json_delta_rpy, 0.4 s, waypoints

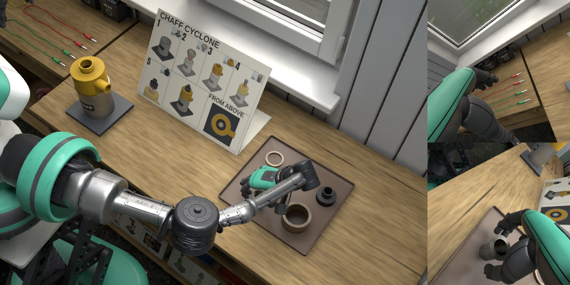R 354 -563 47, 1 0 -100, 5 100 0, 54, tips 15 12 124, 24 81 125, 7 81 125, -10 40 66, -22 39 59. L 452 258 331, 0 0 -100, -100 0 0, 96, tips 15 12 123, 21 -106 124, 4 -106 125, -13 -107 122, -28 -104 102. Base. Camera -296 -750 1262, 52 26 -82, 45 -89 0

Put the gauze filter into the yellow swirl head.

{"right": {"position": {"x": 0.0, "y": 0.0, "z": 0.1}, "grip": 0.30, "thumb": {"thumb_x": 0.0, "thumb_y": 13.3, "thumb_z": 0.0}, "index": {"index_x": 0.0, "index_y": -13.6, "index_z": 0.0}, "middle": {"middle_x": 0.0, "middle_y": -14.0, "middle_z": 0.0}, "ring": {"ring_x": 0.0, "ring_y": 0.1, "ring_z": -0.1}, "little": {"little_x": 0.2, "little_y": -0.2, "little_z": 0.1}}, "left": {"position": {"x": 0.0, "y": -0.1, "z": 0.0}}, "base": {"forward": 0.0, "left": -0.1, "turn_left": 0.0}}
